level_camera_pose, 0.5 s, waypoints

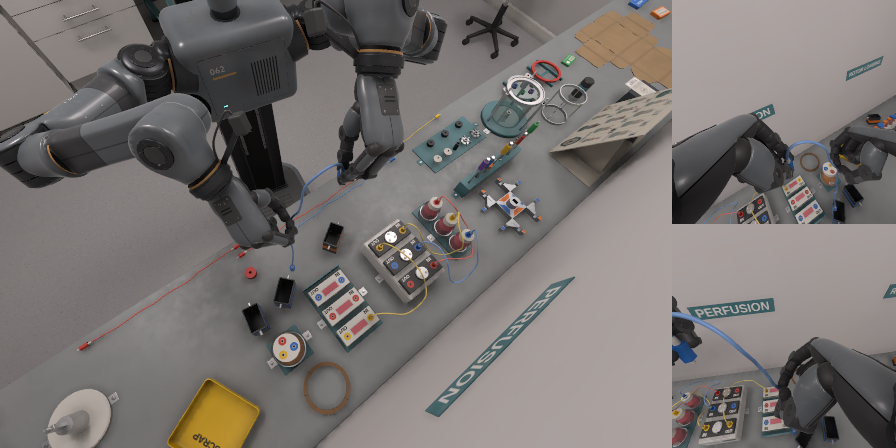R -51 507 218, 55 79 28, 25 16 -96, 0, tips 17 37 108, 24 50 109, 6 44 65, -13 42 58. L 38 412 269, -37 91 -19, -47 0 89, 0, tips 15 -40 123, 24 -58 127, 6 -44 120, -14 -43 56. Base. Camera 1780, 5 92 40, 100 -6 0
R487627304555579528525516404000t500500500i500500500m500500500r500500500 L509603317463591481453500589000t500500500i500500500m500500500r500500500 B500500500

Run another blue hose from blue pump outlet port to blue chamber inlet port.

R487627304555579527525516404000t500499499i500503499m500500502r500500502 Lt512455471i497538479m500516488
